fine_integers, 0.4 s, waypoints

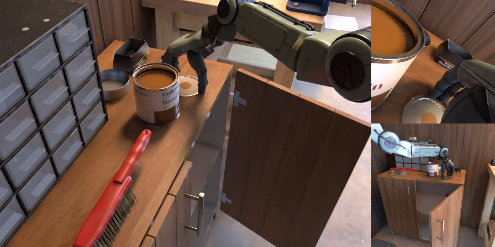R 496 591 819, 0 1 -100, 24 97 1, 89, tips 20 2 148, 27 109 150, 5 110 150, -16 107 145. Camera -252 304 1398, 69 26 -68, 36 -93 1
49571,59074,81886,3851,31150,110,8865,1970,183,14846,2711,10868,14981,529,11048,14951,-1603,10723,14537

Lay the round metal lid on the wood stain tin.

49533,59014,81676,3849,31169,19,6441,1956,1392,14846,2710,10146,14997,528,10622,14939,-1603,10250,14538
